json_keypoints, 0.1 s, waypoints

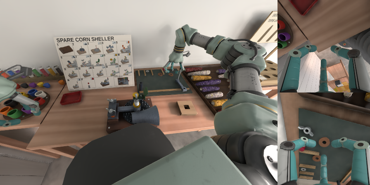R 539 -469 37, 0 0 -100, -84 55 0, 45, tips 0 -31 133, 27 15 132, -27 15 132. L 395 266 149, 1 1 -100, -27 -96 -1, 45, tips 0 30 146, 27 -15 147, -26 -16 146. Base. Head -22 47. Camera 99 -30 430, 63 -25 -73, -37 -93 0
{"right": {"points": [538.5, -469.0, 156.5, 566.1, -486.8, 36.6, 511.4, -450.9, 36.5], "thumb": [0.0, -30.8, 132.8], "index": [26.6, 15.2, 132.4], "middle": [-26.6, 15.2, 132.3]}, "left": {"points": [393.9, 265.5, 268.5, 386.0, 234.9, 148.3, 403.5, 297.4, 148.8], "thumb": [0.0, 30.4, 146.4], "index": [26.7, -15.2, 146.9], "middle": [-25.9, -15.6, 146.1]}, "base": [0.0, 0.0, 0.000], "head": [-0.384, 0.821]}

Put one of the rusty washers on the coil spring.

{"right": {"points": [538.6, -469.1, 154.5, 568.1, -483.6, 34.5, 509.4, -454.0, 34.5], "thumb": [0.0, -31.3, 132.2], "index": [27.0, 15.4, 131.8], "middle": [-27.0, 15.5, 131.8]}, "left": {"points": [394.0, 266.4, 268.2, 386.0, 235.4, 148.0, 403.7, 298.6, 148.5], "thumb": [0.0, 30.7, 146.4], "index": [26.8, -15.4, 146.9], "middle": [-26.6, -17.0, 146.4]}, "base": [0.1, -0.1, 0.000], "head": [-0.381, 0.821]}
